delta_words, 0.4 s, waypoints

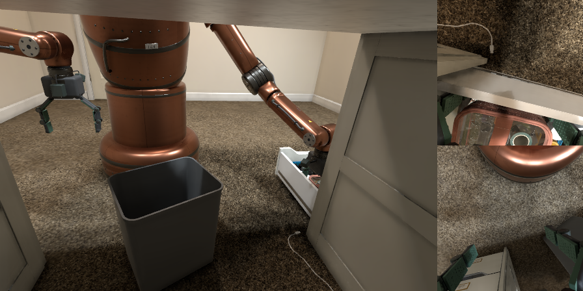R -472 295 714, 0 100 1, 99 0 17, 138. L 402 544 749, 0 100 0, -17 0 98, 138. Camera 660, 2 41 91, 100 -5 0

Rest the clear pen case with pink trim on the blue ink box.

R right 0 L right 5 down 1 away 1 tipnear 1 tipleft 5
